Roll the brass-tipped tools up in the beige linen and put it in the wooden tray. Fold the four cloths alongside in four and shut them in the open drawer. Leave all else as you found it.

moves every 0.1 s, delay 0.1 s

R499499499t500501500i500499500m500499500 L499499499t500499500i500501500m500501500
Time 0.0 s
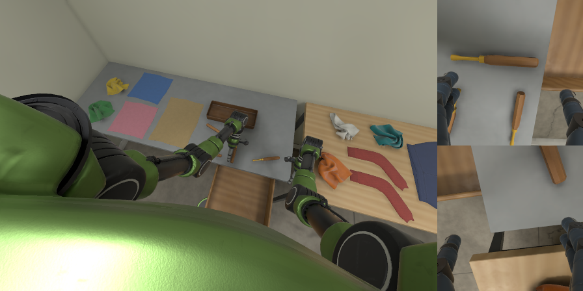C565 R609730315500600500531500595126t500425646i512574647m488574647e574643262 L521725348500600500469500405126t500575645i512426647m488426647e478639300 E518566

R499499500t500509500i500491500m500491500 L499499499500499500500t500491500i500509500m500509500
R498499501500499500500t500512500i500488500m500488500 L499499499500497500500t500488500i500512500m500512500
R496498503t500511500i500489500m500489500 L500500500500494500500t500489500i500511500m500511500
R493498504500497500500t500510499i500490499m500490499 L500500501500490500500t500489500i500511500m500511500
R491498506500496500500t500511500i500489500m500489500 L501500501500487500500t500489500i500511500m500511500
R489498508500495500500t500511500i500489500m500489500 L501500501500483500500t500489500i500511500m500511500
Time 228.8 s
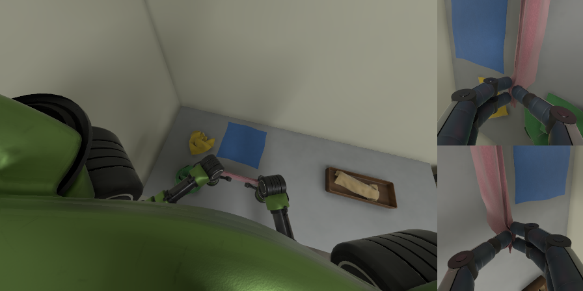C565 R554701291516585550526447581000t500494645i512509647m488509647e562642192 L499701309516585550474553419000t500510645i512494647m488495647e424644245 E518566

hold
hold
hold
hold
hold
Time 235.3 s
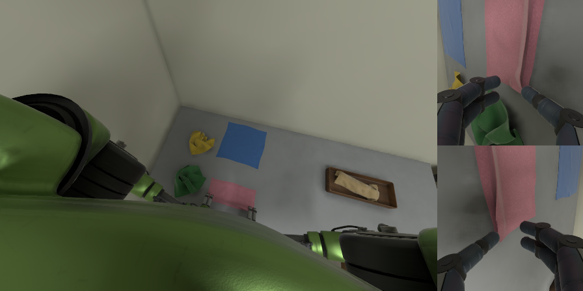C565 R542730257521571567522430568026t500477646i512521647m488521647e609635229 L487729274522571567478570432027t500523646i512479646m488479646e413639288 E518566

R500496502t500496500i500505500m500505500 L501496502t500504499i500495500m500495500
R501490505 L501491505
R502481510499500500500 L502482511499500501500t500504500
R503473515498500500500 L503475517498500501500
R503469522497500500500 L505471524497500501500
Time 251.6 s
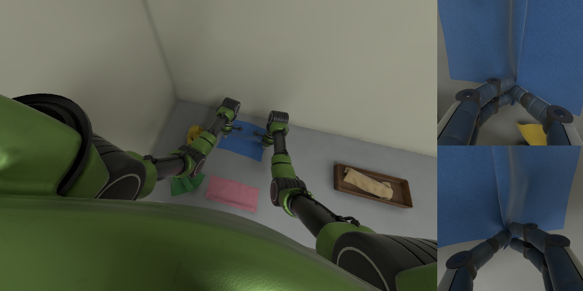C565 R569712353508597525531474592000t500491646i512507647m488506647e560642270 L514712371508597524469526408000t500508646i512497647m488497646e472641299 E518566

R499479494511500496500 L499480493511499496500
R499476494513499496500 L499476493513499496500
R499474494514499496500 L499474493513499496500
R499474494513499496500 L499473493513500496500
R500474494511500496500 L499474493512500496500
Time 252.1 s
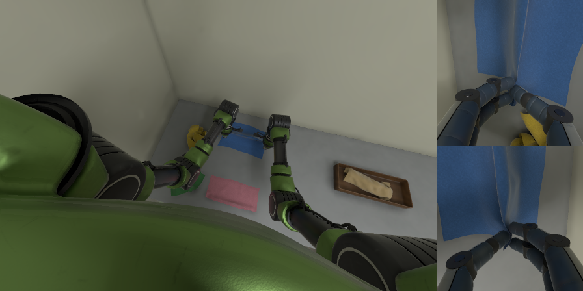C565 R569703351513591540528458586000t500491646i512507647m488506647e559646259 L514703369513591540472542414000t500508646i512497647m488497646e467646289 E518566

R500473495510500497500 L499474494510500496500
R500473495509500497500 L499473495509500497500
R500473495508500497500 L499473496508500498500
R500473495507500497500 L500473495507500498500
R499473495507500498500 L500473495507500498500
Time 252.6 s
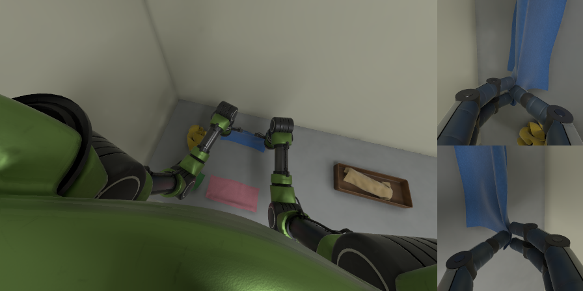C565 R569692350517584552526445580000t500491646i512507647m488506647e558649250 L514692367517584552474555420000t500508646i512497647m488497646e463648281 E518566

R499474494508500498500 L500473494508500497500
R499476492509500497500 L499476492509500497500
R498484489509500497500 L498485489509500497500
R497494485508500497500 L497495486508500498500
R496506483 L496506483
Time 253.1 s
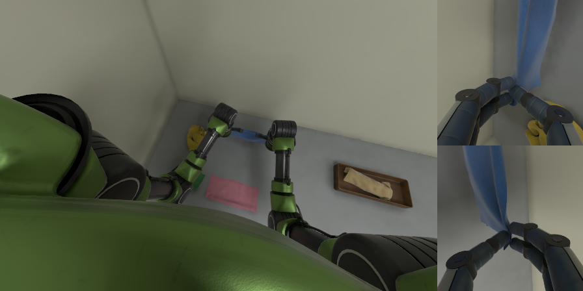C565 R568682346520576562523435572000t500491646i512507647m488506647e557650241 L514683364520576562477565428000t500508646i512497647m488497646e458650274 E518566

R496513482 L495513482
R495516480 L494515480
R494515478 L494514479
R494512477 L493513476
R493511475 L493511475
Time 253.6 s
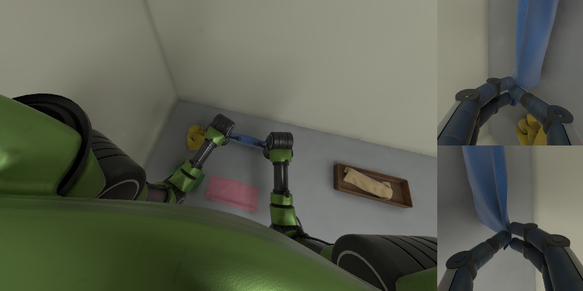C565 R567688339521574564523433571000t500491646i512507647m488506647e556651232 L512687357520574564477567429000t500508646i512497647m488497646e454651267 E518566

R493510475 L493510475
R493510475 L493510475
R494511476501500500500 L493512476
R494513476 L493513477501500499500
R493514477501500500500 L493514477
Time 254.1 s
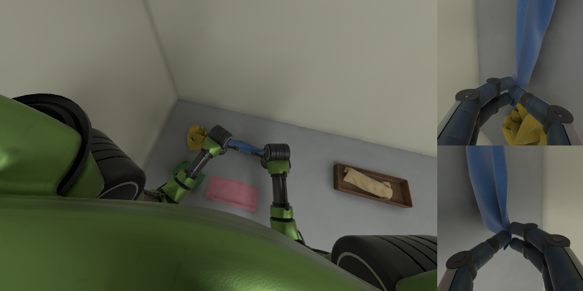C565 R564693329521574564523433570000t500491646i512507647m488506647e556650219 L509693346520574564477567430000t500508646i512497647m488497646e446650258 E518566

R493514477 L493514477
R494515478501500500500 L493515478501500500500
R494516478502500500500 L494516479502500500500
R494516479 L494517478
R494517479 L494517479501500499500
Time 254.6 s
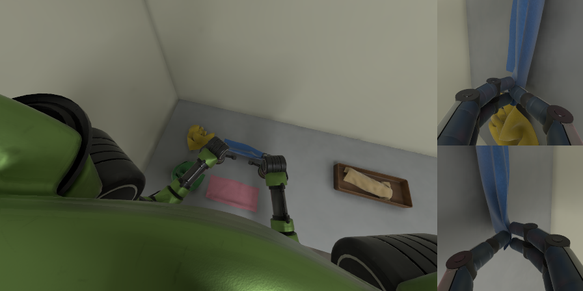C565 R561699321521573565523431569000t500491646i512507647m488506647e557649211 L507699338521573565478569431000t500508646i512497647m488497646e440649253 E518566

R494518479501500499500 L494517479501500499500
R494518479501500499500 L494518480501500499500
R494518480 L494519481502500499500
R495519481502500500500 L494519481
R495520482 L494520482
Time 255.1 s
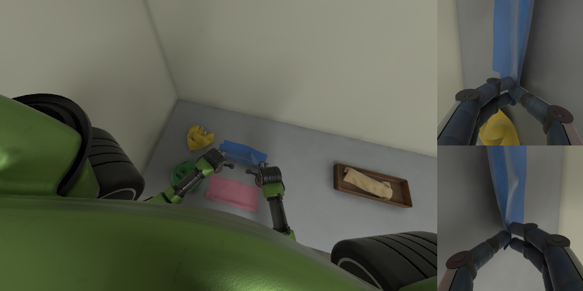C565 R559706313522572566522430568000t500491646i512507647m488506647e559646203 L504706330521571567479570432000t500508646i512497647m488497646e433647248 E518566

R495520482 L494520482501500500500
R495519485 L495519485
R496518487 L496517487
R497514491 L497513491
R498509493 L498509493
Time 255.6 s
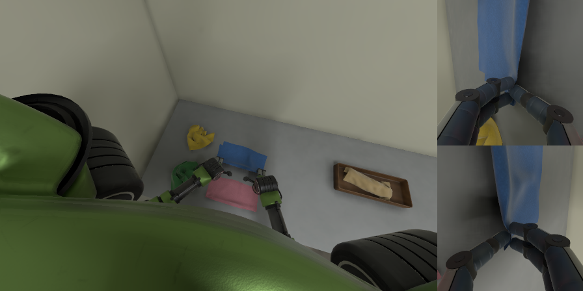C565 R557714307522571567522429567000t500491646i512507647m488506647e562645198 L502714324521570568479571433000t500508646i512497647m488497646e428646246 E518566

R499505496
L499503498
hold
hold
hold
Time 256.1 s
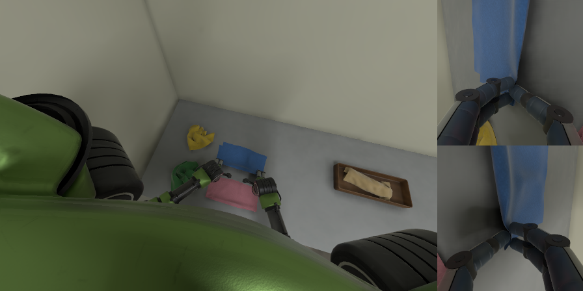C565 R557716305522571567522429567000t500491646i512507647m488506647e562644197 L502716323521571568479571433000t500508646i512497647m488497646e427646246 E518566

hold
hold
R500500500 L500500500
R500500501 L500500501
hold
hold
L500500500
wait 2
Rt500507497i500495498m500495498 Lt500493497i500505497m500504498
Rt500499499i500503499m500503499 Lt500502499i500496499m500495500
Rt500490500i500511500m500512500 Lt500511500i500486500m500486501
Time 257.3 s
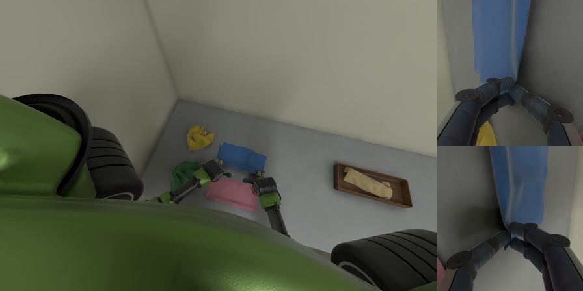C565 R557716306522571567522429567000t500491646i512507647m488506647e562644197 L502717323521571568479571433000t500508645i512497647m488496646e427646246 E518566

Rt500487500i500513500m500515500 Lt500514500i500483500m500483500
Rt500488500i500511500
Rt500494500i500506500
Lt500504501
Rt500497501 Lt500504501
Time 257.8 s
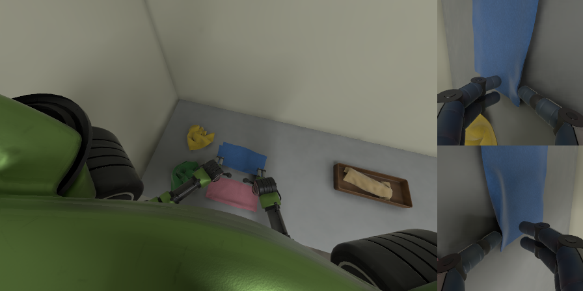C565 R557716306522571567522429567024t500480645i512521646m488521647e562644197 L502716323521570568479571433024t500520645i512479647m488479646e427646246 E518566

Lt500505501
R500499499t500496501 L500499499
R500497499 L500497499t500505501
R500496498t500496501 L499496498t500505501
R499494496 L498494496
R498491495 L498492494t500503501
R498488494t500501500 L498488493t500499500
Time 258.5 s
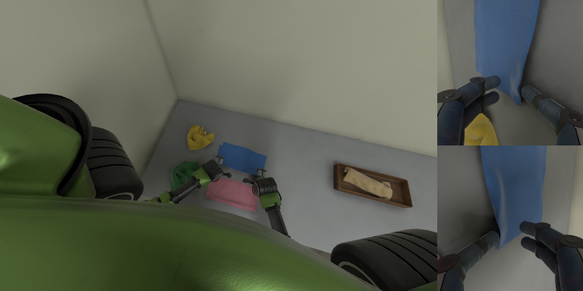C565 R557715305522571567522429567027t500476646i512521646m488521647e562644196 L502715323521571568479571433028t500524646i512479647m488479646e427645246 E518566

R498485493501500499500 L498485493t500498500
R498486494t500502500 L499486494
L499491496t500498500
R499496498500500500500
hold
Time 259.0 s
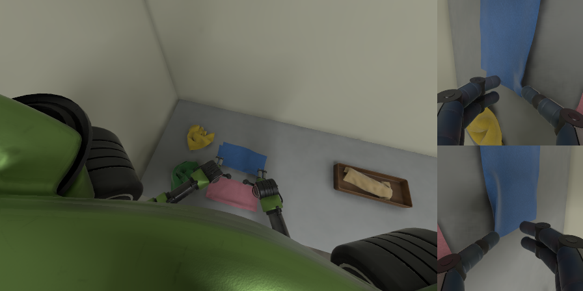C565 R556710303522570568522429567026t500478646i512521646m488521647e564643194 L501710320521571568479571433027t500523646i512479647m488479646e424644245 E518566

R500499500
hold
Rt500496500i500504500m500504500 L500499500t500504500i500496500m500496501
R500498499499501501500t500488500i500512500m500512500 L500498501499499500500t500512500i500488500m500488501
R499496498498503501500 L501495502498497500500m500489500
R498491496495507502500 L502491503495493501500
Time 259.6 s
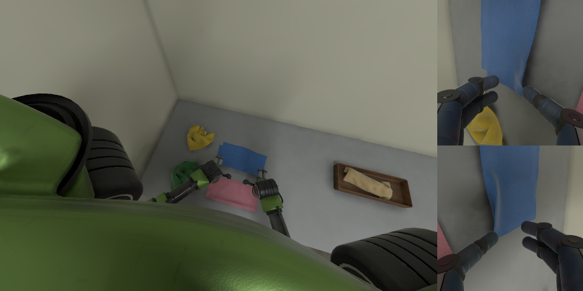C565 R556710302522571567522429567034t500474646i512525647m488525647e564643193 L501710320521571567479571433034t500526646i512475647m488475647e424644245 E518566

R496488494493511503500 L503487504492489501500
R495485492490514505500 L505484506489486502500
R495484490489517506500 L507483508488484502500
R494486489488518506500 L508486509487482502500
R493489488488519506500 L508490509487481501500
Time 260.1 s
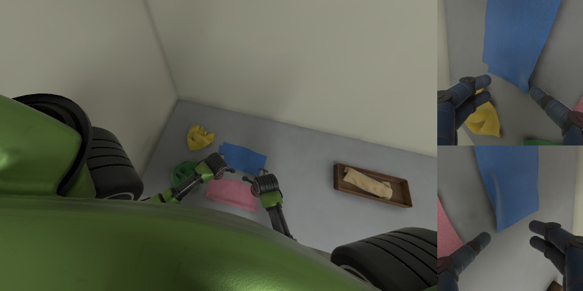C565 R554705300528578556537438569049t500466646i512533646m488533647e564644197 L502705322510578561489562422050t500534646i512467647m488467646e431647249 E518566

R492494487489519507500 L509494509488481500500
R490497486492520508500 L510496509489480498500
R488499485493520508500 L512498509490480497500
R486499485494521508500 L512499509490479497500
R484499485494521509500 L514499509490479497500
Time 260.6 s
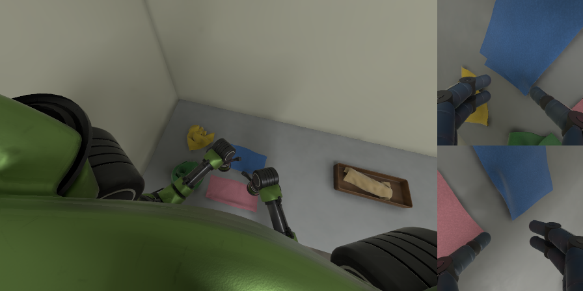C565 R551703294532588536561452563050t500466646i512533646m488533647e563646201 L506703325495588548513548413050t500534646i512467647m488467646e442650256 E518566

R483499485494521509500 L514499509490479497500
R482499486494520509500 L516499509490480497500
R481499486494520509500 L516499508490480496500
R481499488494520509500 L516499507490479496500
R481500489494521509500 L516499506491479496500
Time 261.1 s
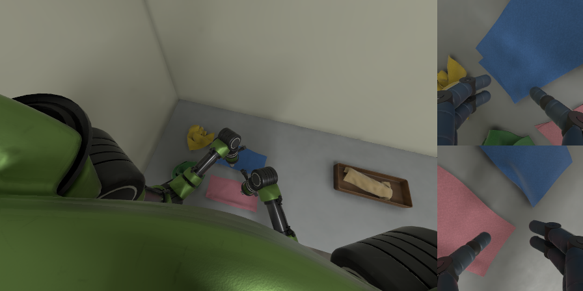C565 R544702287529594518583466545050t500466646i512533646m488533647e564646201 L512703329487594531541534415050t500534646i512467647m488467646e452651265 E518566

R481500491495521509500 L516499505492479495500
R481501492497521509500 L517500504493479494500
R480502493498521509500 L518501503494479493500
R480503494499521509500 L518503502495479493500
R479504495500521509500 L519504502495479493500
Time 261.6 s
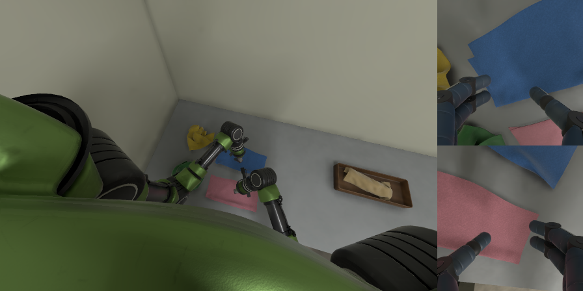C565 R536703283520598505596480519050t500466646i512533646m488533647e565646201 L519703331487598516567520429050t500534646i512467647m488467646e457650271 E518566

R477505496501520509500 L520505501495479492500
R476506497501520509500 L521506500495479492500
R476507498500520509500 L522507499495479492500
R477507499500519508500 L521507499496480493500
R479507500500517508500 L519506499496482494500
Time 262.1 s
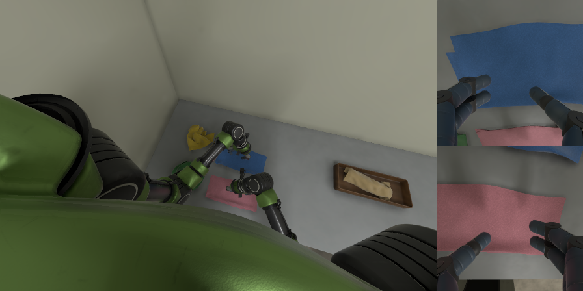C565 R525706282507600500599493486050t500466646i512533646m488533647e568644199 L529706331495600504589507454050t500534646i512467647m488467646e459650273 E518566

R484505500501513506500 L514505499498487495500
R489503500501509504500 L510503499498491496500
R493501500
L502500498500498499500
R498500499
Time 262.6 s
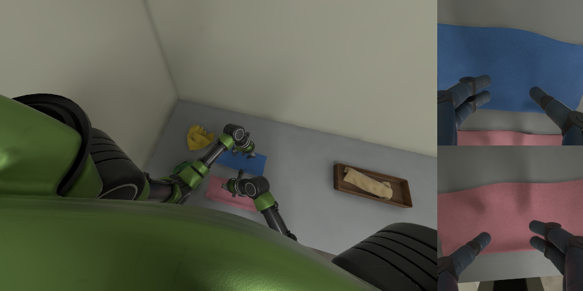C565 R520707283500600500596500472050t500466646i512533646m488533647e570644199 L534707331500600500595500469050t500534646i512467647m488467646e459650273 E518566

hold
R500500499
hold
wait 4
R499501499 L499501499
R499503499 L499503499
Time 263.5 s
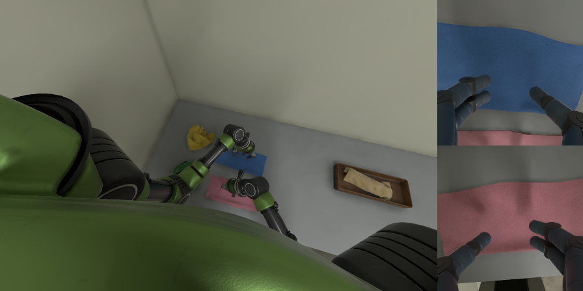C565 R519707283500600500596500471050t500466646i512533646m488533647e570644198 L534707331500600500595500469050t500534646i512467647m488467646e459650273 E518566

R500507499 L499507498
R500511499 L499511498
R500515498 L500515498
R500517498 L500517498
R500518498500501501500 L500517498
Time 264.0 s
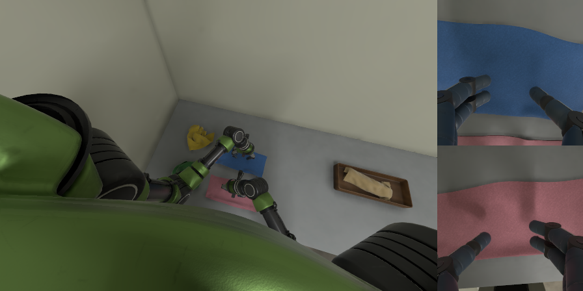C565 R519712282500600500596500471050t500466646i512533646m488533647e570644199 L534712330500600500595500469050t500534646i512467647m488467646e459650273 E518566

R500516499 L499515498
R500512499 L499511498
R500508499500500500500 L499508498
hold
hold
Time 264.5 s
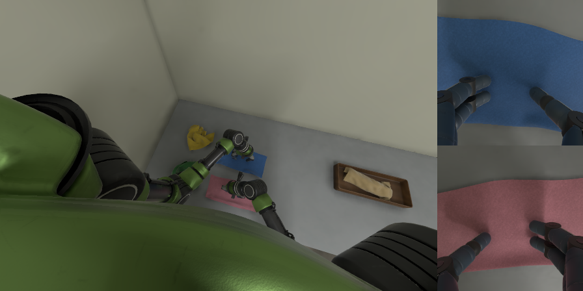C565 R520717282499600500596500471050t500466646i512533646m488533647e570644199 L534717330500600500595500469050t500534646i512467647m488467646e459650273 E518566

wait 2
R499500499 L500500499
R499501499 L500501499
R499502499 L500502499
R500502499 L499503500
R500502499
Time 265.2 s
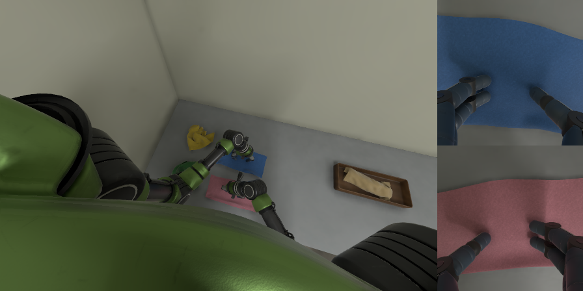C565 R520718282499600500596500471050t500466646i512533646m488533647e570644199 L534718330500600500595500469050t500534646i512467647m488467646e459650273 E518566

L499501500
hold
hold
Rt500505500i500496500m500496500 L500501499t500495500i500504500m500504500
R499501500i500495500m500495500 Li500505500m500505500
Rt500506500m500495500 Lt500494500i500505500
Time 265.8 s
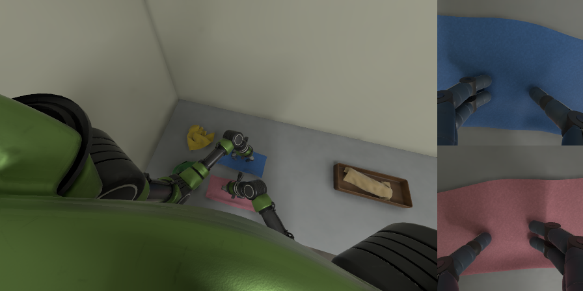C565 R520718282499600500596500471046t500468646i512531646m488532647e570644199 L534719330500600500595500469047t500533646i512469647m488469646e459650273 E518566

Rt500506500i500495500m500495500 L499502499t500494500i500505500m500505500
R500502499t500506500i500495500m500495500 Lt500494500i500505500m500505500
Rt500506500i500495500m500495500 Lt500494500i500505500m500505500
Rt500506500i500495500m500495500 Lt500494500i500505500m500505500
Rt500506500i500495500m500495500 L499503499t500494500i500505500m500505500
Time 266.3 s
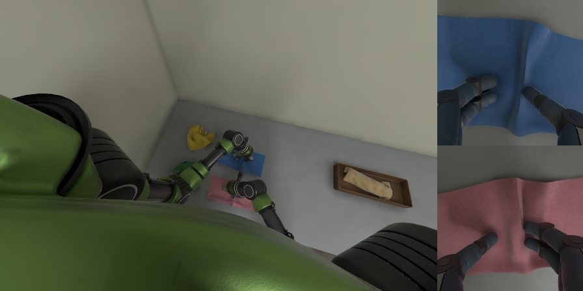C565 R520719282499600500596501471031t500476646i512524646m488525647e570644200 L534719330500600500595500469032t500525646i512475647m488476646e459650273 E518566

R500501499t500506500i500495500m500495500 Lt500494500i500505500m500505500
Rt500506500i500495500m500495500 L499502499499500500500t500495500i500505500m500505500
R500502499t500506500i500495500m500495500 Lt500495500i500505500m500505500
Rt500506500i500495500m500495500 Lt500495500i500505500m500505500
Rt500506500i500495500m500495500 Lt500495500i500505500m500505500
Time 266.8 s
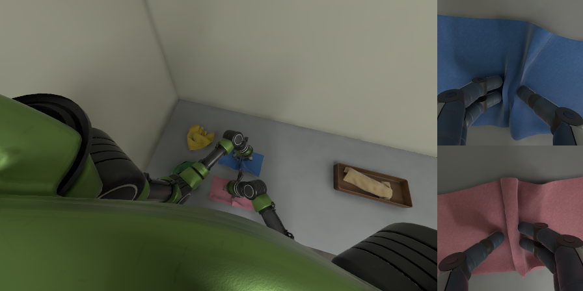C565 R519718282499600500596501471015t500485646i512517646m488517647e570644200 L534719330500600500595500469016t500516645i512482647m488483646e459650273 E518566

Rt500506500i500495500m500495500 Lt500495500i500505500m500505500
Rt500506500i500495500m500495500 Lt500495500i500505500m500505500
R500501499t500506500i500495500m500495500 Lt500495500i500505500m500505500
Rt500502500i500494500m500494500 Lt500495500i500505500m500505500
R500502499t500500499i500494499m500493499 Lt500495500i500505500m500505500
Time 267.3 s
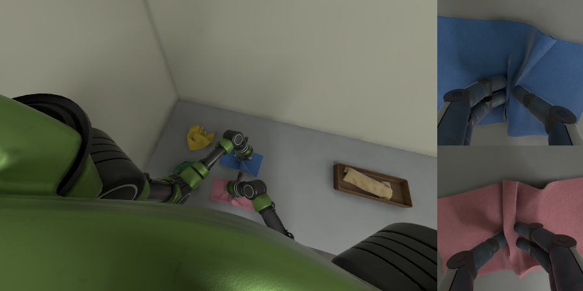C565 R519718282499600500596501471005t500491647i512512647m488514648e570644200 L534719330500600500595500469004t500510646i512488647m488489647e459650273 E518566

Ri500493499m500492499 Lt500495500i500506500m500505500
Ri500493499m500498499 L499503499t500499500i500506500m500506500
Li500507499m500507499
Ri500494499 L499503499t500497499i500503499m500503499
R500501500i500494500 L500502499t500492497i500505497m500505497
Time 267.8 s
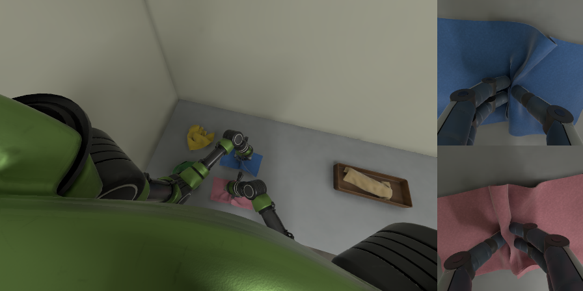C565 R520718282499600500596501471003t500489646i512507647m488511647e570644200 L534718330500600500595500469002t500510647i512492648m488492648e459650273 E518566

Rt500501500i500494500 L500502499t500489495i500507496m500507496
R500502499t500504499i500497499m500497499 Lt500488495i500508496m500509496
Rt500508497i500496497m500494498 Lm500508497
Rt500511495i500494496m500492497
Rt500510496 L499502499
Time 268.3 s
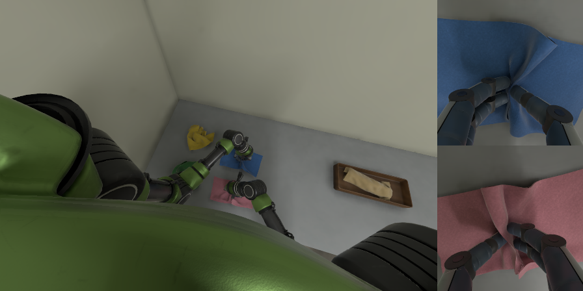C565 R519718282499600500596501471000t500490646i512505647m488510646e570644200 L534718330500600500595500469000t500508646i512491647m488492647e459650273 E518566

hold
L499503499
hold
L499502499
R500502500
hold
hold
hold
hold
hold
L499503499
R500502499
hold
L499502499
hold
hold
hold
hold
hold
L499503499
hold
hold
L499502499
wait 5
L499503499
hold
hold
L499502499
hold
hold
hold
hold
R500498499 L499499499
R500494499 L498496499
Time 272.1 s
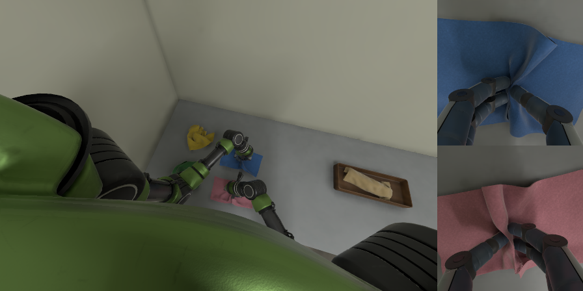C565 R519719282499600500596501471000t500491645i512505647m488509646e570644200 L535718330500600500595500469000t500508646i512491647m488492647e459650273 E518566

R500489500 L499490500
R500484500500500499500 L499484500
R500481500 L499481500501499500500
R500480499 L499480499
R500483499 L499483499
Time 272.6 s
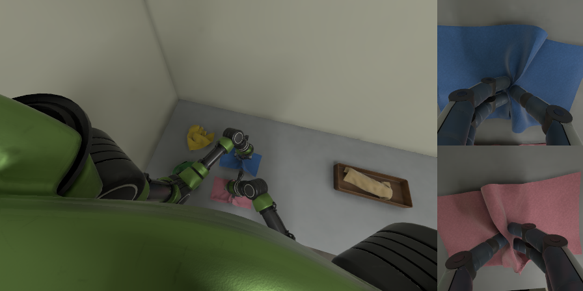C565 R520713282500600500596500471000t500491645i512505647m488508646e570644199 L534713330500600500595500470000t500508646i512491647m488492647e459650273 E518566

R499487499 L500487499
R499492499 L500492499
hold
hold
hold
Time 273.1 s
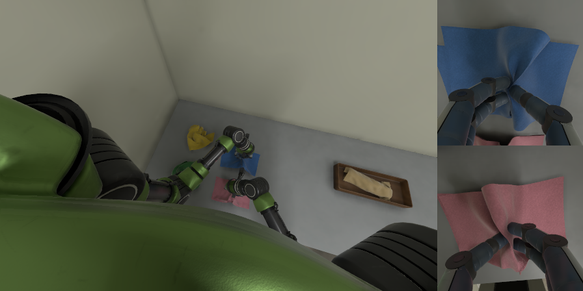C565 R520709282500600500596500471000t500491645i512505647m488508646e570644198 L534709330500600500595500470000t500508646i512491647m488492647e458650272 E518566

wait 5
R499497499 L499497499
R499494499 L499493499
R499490499 L499489499
R500486499 L500485500
R500484500 L500483499
R500483500500499500500 L500482499500501500500
